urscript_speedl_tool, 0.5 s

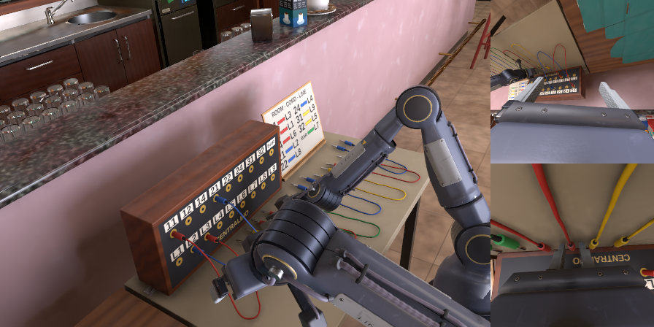R 2 815 1018, -67 64 38, -49 0 -87, 26. L -29 506 495, -27 80 54, -89 0 -45, 110. Base. Camera 832, -4 51 86, 100 8 0

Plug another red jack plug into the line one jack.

speedl(in_tool([-0.001, -0.001, 0.000, 0.00, 0.00, 0.00]), a=5) # right
rq_move(254) # right
speedl(in_tool([0.000, 0.000, 0.000, 0.00, 0.00, 0.00]), a=5) # left
rq_move(0) # left
set_base([0.000, 0.000, 0.000])
